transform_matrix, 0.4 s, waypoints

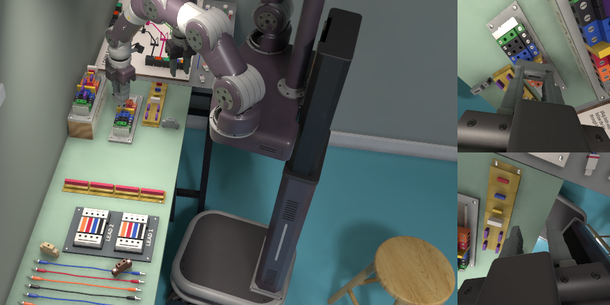R 343 -208 123, 0 1 -100, -75 -66 -1, 37. L 475 -19 125, 0 0 -100, 86 -50 -1, 29. Base. Camera -127 1296 1378, 12 -69 -72, -95 -28 11
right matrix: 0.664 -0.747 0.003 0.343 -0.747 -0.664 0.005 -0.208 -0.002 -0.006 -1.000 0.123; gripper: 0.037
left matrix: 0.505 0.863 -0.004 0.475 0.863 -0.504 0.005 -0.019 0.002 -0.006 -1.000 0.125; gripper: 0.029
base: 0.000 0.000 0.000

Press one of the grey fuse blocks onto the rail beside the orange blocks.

right matrix: 0.664 -0.747 0.003 0.343 -0.747 -0.664 0.006 -0.208 -0.002 -0.006 -1.000 0.122
left matrix: 0.037 0.999 0.000 0.480 0.999 -0.037 -0.002 -0.071 -0.002 0.000 -1.000 0.120; gripper: 0.000
